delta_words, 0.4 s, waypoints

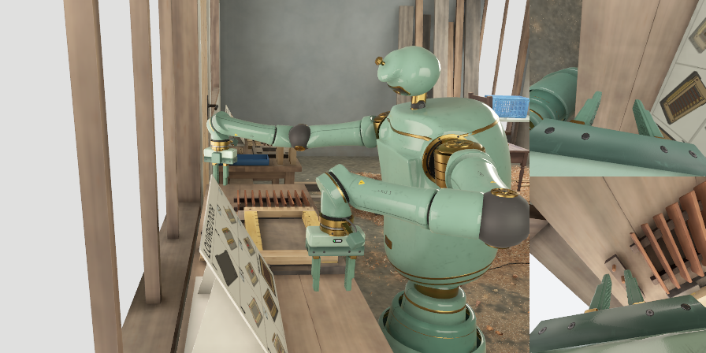R -149 472 1620, 1 100 -1, 95 -2 -30, 24. L 149 469 868, 0 100 0, -100 0 -7, 56. Base. Camera 553, 1 27 96, 100 -2 0

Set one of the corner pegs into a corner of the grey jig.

R left 6 down 12 away 5 tipaway 1 ccw 2 tipleft 1 L right 0 tipaway 0
